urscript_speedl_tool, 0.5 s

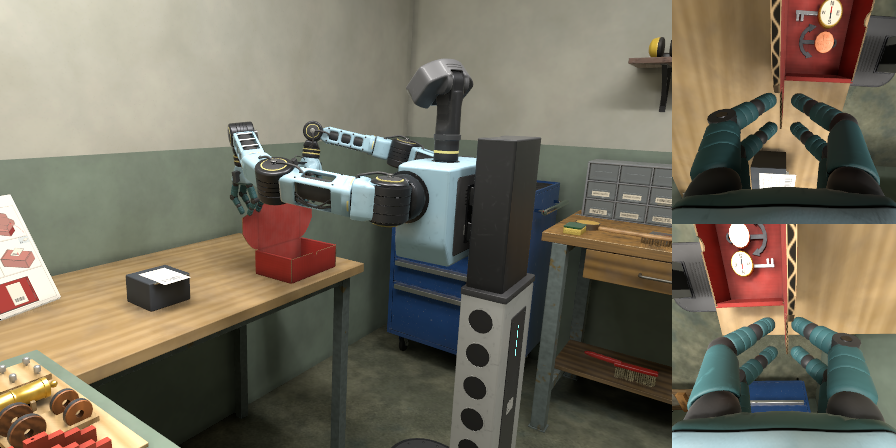R -92 299 1692, -9 99 -11, -79 0 61, 16, tips 19 -17 131, 19 15 131, -19 16 131, -19 -15 131. L -248 298 1480, 8 99 12, 82 1 -57, 14, tips 19 15 131, 19 -16 131, -19 -15 131, -19 15 131. Base. Camera 508, 1 22 97, 100 -2 0

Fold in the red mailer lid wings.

speedl(in_tool([0.000, -0.008, 0.035, -0.05, 0.00, 0.19]), a=5) # right
rq_move(255) # right
set_thumb([0.000, 0.013, 0.000]) # right
set_index([0.000, -0.014, 0.000]) # right
set_middle([0.000, -0.014, 0.000]) # right
set_ring([0.000, 0.014, 0.000]) # right
speedl(in_tool([0.002, 0.008, 0.036, 0.05, -0.01, -0.20]), a=5) # left
rq_move(255) # left
set_thumb([0.000, -0.016, 0.000]) # left
set_index([0.000, 0.014, 0.000]) # left
set_middle([0.000, 0.014, 0.000]) # left
set_ring([0.000, -0.014, 0.000]) # left
set_base([0.000, 0.000, 0.000])
